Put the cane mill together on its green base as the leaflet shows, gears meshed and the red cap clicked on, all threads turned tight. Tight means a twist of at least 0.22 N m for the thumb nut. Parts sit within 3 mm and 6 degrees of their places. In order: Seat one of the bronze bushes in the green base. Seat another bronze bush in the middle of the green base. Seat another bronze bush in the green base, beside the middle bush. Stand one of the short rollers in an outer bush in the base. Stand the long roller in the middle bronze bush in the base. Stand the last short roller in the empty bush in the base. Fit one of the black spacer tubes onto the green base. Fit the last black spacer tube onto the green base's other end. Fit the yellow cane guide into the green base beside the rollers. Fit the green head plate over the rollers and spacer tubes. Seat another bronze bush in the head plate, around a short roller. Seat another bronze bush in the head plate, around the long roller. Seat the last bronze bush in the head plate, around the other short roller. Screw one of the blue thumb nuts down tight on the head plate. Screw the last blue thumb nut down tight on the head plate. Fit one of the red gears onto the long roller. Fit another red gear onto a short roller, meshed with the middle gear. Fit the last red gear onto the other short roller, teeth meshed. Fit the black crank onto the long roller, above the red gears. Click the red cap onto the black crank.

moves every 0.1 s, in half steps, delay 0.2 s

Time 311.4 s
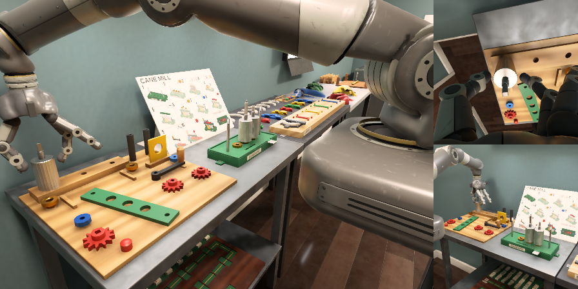C522 R392570394500600500575500566060t500457675i530624658m500540678r470624657e485482366

Rt500505500m500495500
R499500502
hold
Rt500504500m500495500
Rt500504500m500495500
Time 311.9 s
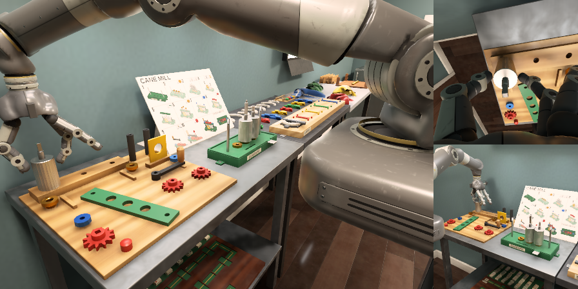C522 R392570394500600500575500566053t500460675i530624658m500536678r470624657e485482366

Rt500504500
Rt500499500m500500501
Rt500510498i500499501m500484496r500497503
Rt500520494i500495504m500468488r500493506
Rt500529490i500492507m500458481r500493506
R500494500i500492507r500492506
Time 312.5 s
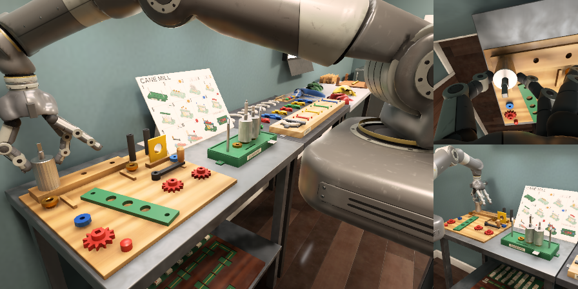C522 R392570394500600500575500566046t500463676i530624658m500532678r470624657e485482366

R500484500t500529490i500492506m500458481r500492506
R500462500i500492506r500492506
R502436501i500495504r500492505
R505410504500502500500r500492505
R509396507500508500500i500499500r500492505
